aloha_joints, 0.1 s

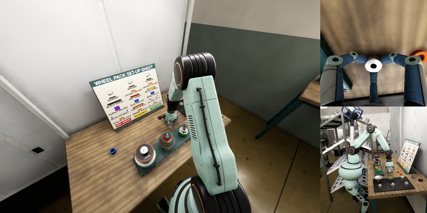R joints 26 34 110 7 29 10, 409 -208 852, 1 0 -100, 75 -67 1, 35, tips 0 -26 133, 22 13 133, -21 12 132. Torso joints 281. Base. Head -36 44. Camera 38 161 1536, 58 -43 -69, -59 -80 0
[0.450, 0.597, 1.911, 0.125, 0.509, 0.173, 0.24, 0.000, -0.026, 0.133, 0.022, 0.013, 0.133, -0.021, 0.012, 0.132, 0.281, 0.000, 0.000, 0.000, -0.636, 0.765]

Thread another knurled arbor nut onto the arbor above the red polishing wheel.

[0.449, 0.598, 1.912, 0.126, 0.507, 0.173, 0.13, 0.000, -0.021, 0.130, 0.015, 0.009, 0.129, -0.016, 0.010, 0.130, 0.281, 0.000, 0.000, 0.000, -0.636, 0.765]
